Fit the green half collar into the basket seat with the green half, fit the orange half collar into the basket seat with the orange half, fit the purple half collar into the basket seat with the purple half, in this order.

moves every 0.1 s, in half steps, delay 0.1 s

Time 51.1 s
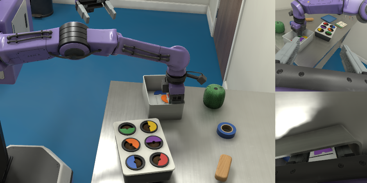C538 R546718511506600500505500400051e464641492 L478656559547525416413495450094e415634680

R500504500500500500497
hold
R500504500500500500497
hold
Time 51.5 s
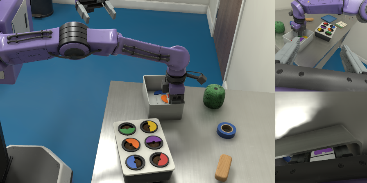C538 R546718511506600500505500400046e464641492 L478656559547525416413495450094e415634680

hold
hold
R500502500
R500500500
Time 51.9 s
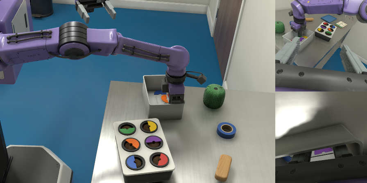C538 R546718511506600500505500400046e464641492 L478656559547525416413495450094e415634680

R500492500
R499474501
R496452501500500500497
R494428503
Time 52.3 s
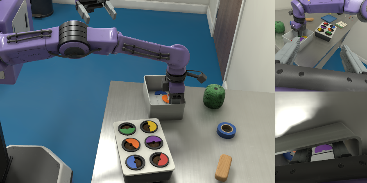C538 R546716511506600500505500400044e464640492 L479656559547525416413495450094e415634680

R494428503
R496450501
hold
R500496500
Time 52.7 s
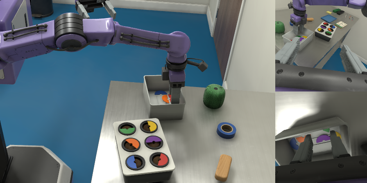C538 R545705511506600500505500400041e462634492 L478656559547525416413495450094e415634680

hold
hold
R500500500500500500460
hold
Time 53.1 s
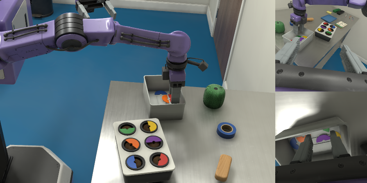C538 R545705511505600500505500400024e462634492 L479656559547525416413495450094e415634680

R500500500
hold
hold
R500504497500504500500
R501512496500512503500
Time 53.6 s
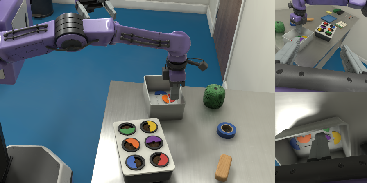C538 R545705511505600500505500400000e462634492 L479656559547525416413495450094e415634680

R503524492500522506500
R506536489501532507500
R507544487501532507500
R507546490500526506500
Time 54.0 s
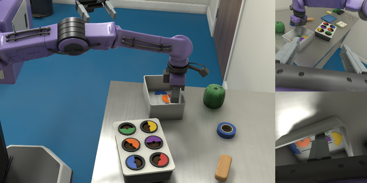C538 R546709510502600500492500400000e463638493 L479656559547525416413495450094e415634680

R506538494
R504530499
R503516500500502500500
hold
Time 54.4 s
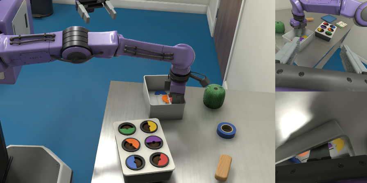C538 R547716509500600500483500401000e465646494 L479656559547525416413495450094e415634680

R500502500
hold
hold
hold
hold
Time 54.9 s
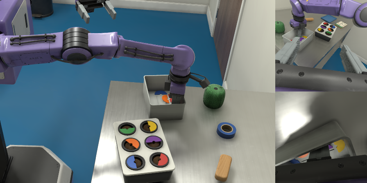C538 R547716509500600500483500402000e465647495 L479656559547525416413495450094e415634680

R500502500
R500504500
R500508500
R500508500
R500508500
hold
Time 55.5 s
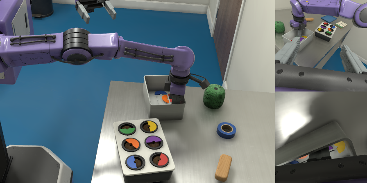C538 R547717509500600500483500402000e465647495 L479656559547525416413495450094e415634680

hold
hold
R500504500500486500500
R500504500500472500500
R500504500500462500500
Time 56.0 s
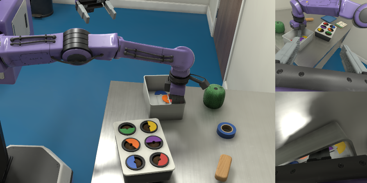C538 R547718509500600500484500401000e465647495 L478656559547525416413495450094e415634680

R500504500500460500500
R500504500500458500500
R500504500500458500500
R500504500500458500500
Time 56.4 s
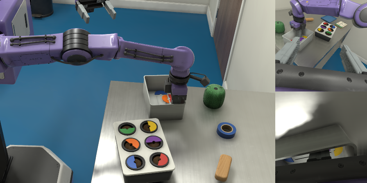C538 R547718509501600500507500400000e465647494 L478656559547525416413495450094e415634680

R500504500500458500500
R500504500499458501500
R500504500499462501500
R500504500500472500500
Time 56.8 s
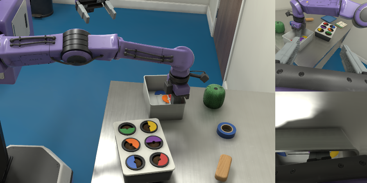C538 R547718509500600500531500405000e465648494 L478656559547525416413495450094e415634680

hold
hold
hold
R500494500
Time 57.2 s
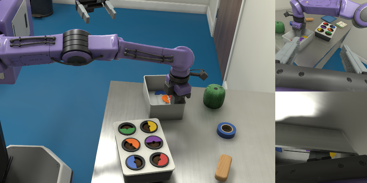C538 R547718509501600500542500409000e465647494 L478656559547525416413495450094e415634680

R500486500
R500484500499504496500
R500488500500508489500
R501494501503516477500e482428464
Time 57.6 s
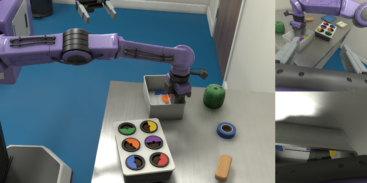C538 R547716509502600500541499409000e465644492 L479656559547525416413495450094e415634680

R503496503506524466500
R503496503509530458500
R503496506512530455500
R503494506513530456500
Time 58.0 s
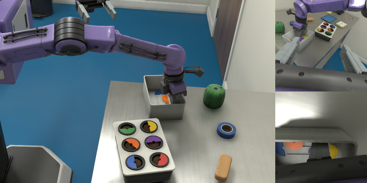C538 R547715510518598501530496405000e462633487 L479656559547525415413495450094e415634680

R501496507516528459540
R500496506515522466540
R500498503510516476540
R501498501506508489524
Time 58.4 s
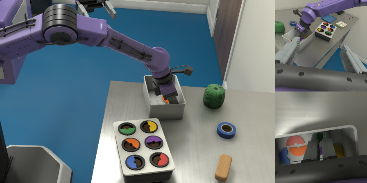C538 R547715511542591504513498401028e456623483 L479656559547525415413495450094e415634680

hold
R501500501501500499500
hold
hold
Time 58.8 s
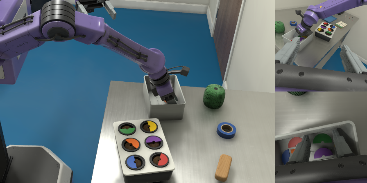C538 R548715511547588505509500400052e455621484 L479656559547525416413495450094e415634680

hold
R500500500500502494472
R501502499499504490500
R500504497499504490500
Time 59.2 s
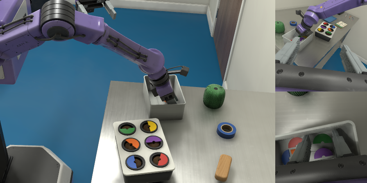C538 R548715511548587505509500400034e455621484 L479656559547525416413495450094e415634680

R499506499500504494500
R499508499
R500508500
hold
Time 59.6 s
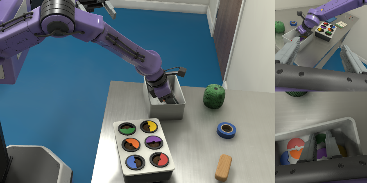C538 R548716511551586503507500400024e455619487 L479656559547525416413495450094e415634680

hold
R499502501500496500500
R497502500500494500500
R496502501500492500500
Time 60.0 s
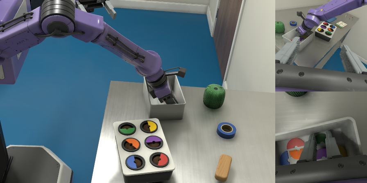C538 R548716511552586504507500400024e455620487 L479656559547525416413495450094e415634680

R494502500500492500500
hold
hold
R500498500
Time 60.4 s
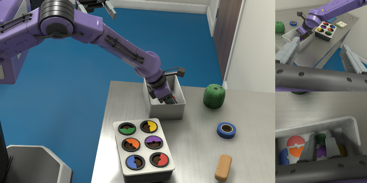C538 R547716511552585506511500401024e455619485 L479656559547525416413495450094e415634680

R500494500
R501494499500508506500
R500494497498516510528
R499498499498516510500
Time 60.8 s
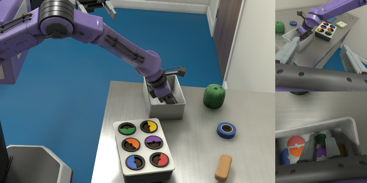C538 R547715511550586505509500400024e455619484 L479656559547525416413495450094e415634680

R500498500498510507500
R500498500500504503500e501500510
R500498500
hold
